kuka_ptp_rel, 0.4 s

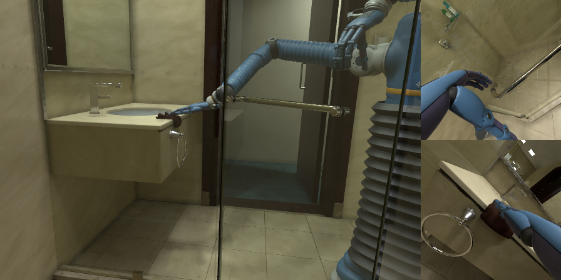R joints 5 101 -25 110 23 -53 105, 610 -785 733, 22 -23 -95, 65 -69 32, 29, tips 62 120 84, 27 160 112, 4 170 120, -19 163 112. L joints 117 27 -86 128 74 -96 100, 534 -45 1017, 0 0 -100, -100 0 0, 116, tips 15 27 139, 23 -111 142, 6 -111 142, -10 -112 137. Torso joints 236. Camera 1355 408 976, -57 -79 -21, -81 58 2

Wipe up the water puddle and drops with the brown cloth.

R: PTP_REL {A1 4.28, A2 4.76, A3 -4.36, A4 3.64, A5 -1.73, A6 -0.84, A7 4.33}
R: GRIP(29.4)
R: SET_index({index_x 0.2, index_y 1.0, index_z -1.2})
R: SET_middle({middle_x 0.2, middle_y 5.2, middle_z -4.5})
L: PTP_REL {A1 0.01, A2 0.12, A3 0.04, A4 0.16, A5 0.01, A6 0.01, A7 0.05}
